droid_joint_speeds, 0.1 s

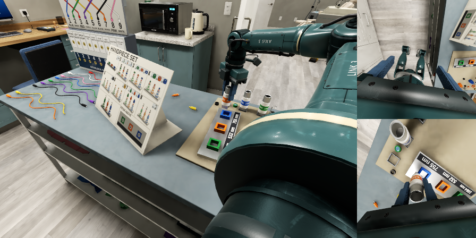R joints 3 107 -18 78 -71 79 -81, 344 -633 117, 1 -1 -100, -90 43 -1, 33. L joints 150 10 -109 80 -32 97 -117, 353 7 401, 0 0 -100, 0 -100 0, 110. Torso joints 374. Base. Head -47 38. Camera 88 -63 455, 54 -58 -62, -73 -68 0

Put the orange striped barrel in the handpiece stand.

[0.78, 0.44, -0.81, 1.05, 0.12, -0.29, 0.55, 0.77, 0.00, 0.02, 0.00, 0.03, 0.00, -0.02, 0.00, 0.00, 0.005, 0.000, 0.000, 0.00, 0.00, 0.00]
